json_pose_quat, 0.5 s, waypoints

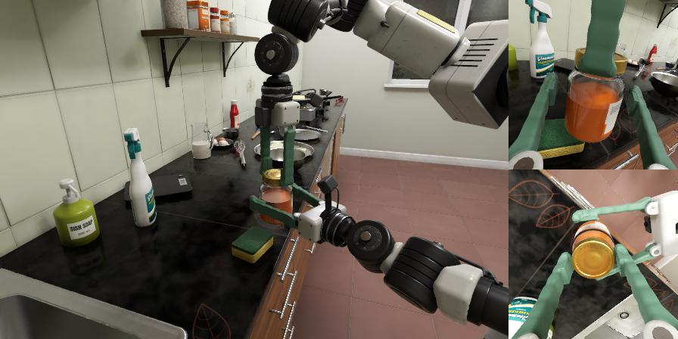R 599 -352 196, -1 0 -100, -20 98 0, 63. L 600 -354 138, 33 -94 0, -94 -33 0, 104. Camera 844 211 449, -30 -88 -37, -94 33 -1
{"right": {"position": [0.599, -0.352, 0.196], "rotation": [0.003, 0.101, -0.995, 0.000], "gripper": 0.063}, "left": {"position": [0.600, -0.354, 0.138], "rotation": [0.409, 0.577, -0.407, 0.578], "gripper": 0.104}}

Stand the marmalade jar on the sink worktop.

{"right": {"position": [0.599, -0.351, 0.199], "rotation": [0.002, 0.102, -0.995, 0.000], "gripper": 0.050}, "left": {"position": [0.600, -0.354, 0.136], "rotation": [0.405, 0.579, -0.405, 0.580], "gripper": 0.123}}
